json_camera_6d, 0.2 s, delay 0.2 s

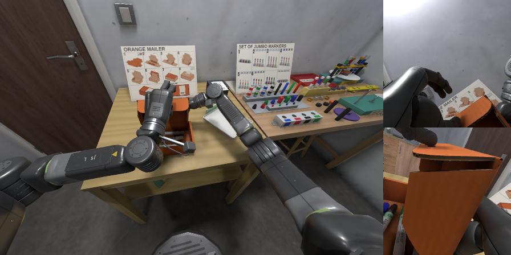R -80 -30 603, -45 78 44, -89 -43 -14, 0, tips 15 43 122, 24 50 125, 5 50 125, -10 41 60, -21 40 54. L -73 -100 446, 5 -35 93, -11 93 35, 42, tips 16 -20 124, 23 -77 125, 7 -77 125, -10 -40 66, -21 -39 59. Base. Head -12 36. Camera 1268, 3 -70 -71
{"right": {"position": [-0.080, -0.030, 0.603], "rotation": [-0.080, 0.454, -0.887, -0.890, -0.433, -0.141], "gripper": 0.000, "thumb": [0.015, 0.043, 0.122], "index": [0.024, 0.050, 0.125], "middle": [0.005, 0.050, 0.125], "ring": [-0.010, 0.041, 0.060], "little": [-0.021, 0.040, 0.054]}, "left": {"position": [-0.073, -0.100, 0.446], "rotation": [0.992, 0.122, -0.006, -0.112, 0.928, 0.355], "gripper": 0.042, "thumb": [0.016, -0.020, 0.124], "index": [0.023, -0.077, 0.125], "middle": [0.007, -0.077, 0.125], "ring": [-0.010, -0.040, 0.066], "little": [-0.021, -0.039, 0.059]}, "base": [0.000, 0.000, 0.000], "head": [-0.212, 0.637]}

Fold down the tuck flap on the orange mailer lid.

{"right": {"position": [-0.080, -0.030, 0.603], "rotation": [-0.080, 0.454, -0.888, -0.890, -0.433, -0.141], "gripper": 0.000, "thumb": [0.015, 0.043, 0.122], "index": [0.024, 0.048, 0.125], "middle": [0.005, 0.049, 0.125], "ring": [-0.010, 0.041, 0.060], "little": [-0.021, 0.040, 0.054]}, "left": {"position": [-0.074, -0.101, 0.461], "rotation": [0.995, 0.033, -0.094, -0.056, 0.968, -0.246], "gripper": 0.051, "thumb": [0.014, -0.011, 0.125], "index": [0.023, -0.077, 0.125], "middle": [0.006, -0.076, 0.125], "ring": [-0.010, -0.040, 0.066], "little": [-0.022, -0.039, 0.058]}, "base": [0.000, 0.000, 0.000], "head": [-0.211, 0.637]}
